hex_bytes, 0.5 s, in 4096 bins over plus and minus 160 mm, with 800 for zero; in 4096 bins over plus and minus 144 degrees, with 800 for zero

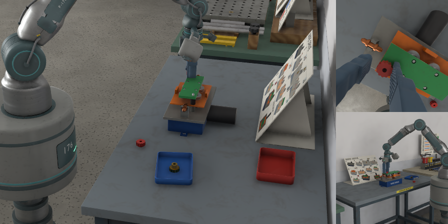R 97 796 1821, 0 100 0, 2 0 -100, 40. Base. Camera 941, 1 46 89, 100 -2 0

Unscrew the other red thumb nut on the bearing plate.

73E79F7FE800802B828DA800800800
